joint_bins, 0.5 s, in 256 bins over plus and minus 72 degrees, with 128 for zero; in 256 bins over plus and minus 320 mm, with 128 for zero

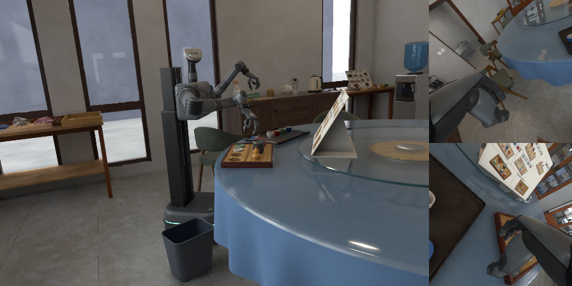R joints 44 74 -52 136 48 -106 98, 481 -255 843, -17 -11 -98, 80 -60 -7, 66, tips 17 6 124, 27 88 125, 6 88 125, -13 40 66. L joints -17 69 60 117 81 -101 10, 376 554 1046, -1 0 -100, -99 -11 1, 22, tips 17 -28 123, 25 -66 125, 6 -66 124, -13 -40 67. Torso joints 522. Base. Camera 819 -2041 1212, -29 93 -23, 96 29 -7

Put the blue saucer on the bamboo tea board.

129 120 124 129 119 154 100 175 128 128 128 128 128 128 128 128 128 128 128 128 128 128 128 128 128 128 128 60 128 128 128 128 128 128 128 128 128 128 128 128 128 128 128 128
